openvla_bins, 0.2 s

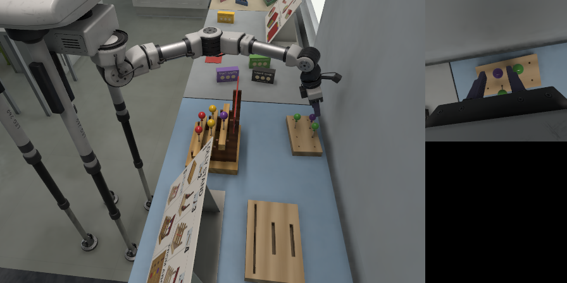R 398 -126 1137, 35 67 65, -5 71 -70, 44. Base. Camera 856, -1 -70 -71

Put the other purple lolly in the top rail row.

128 129 129 128 128 128 103 128 128 128
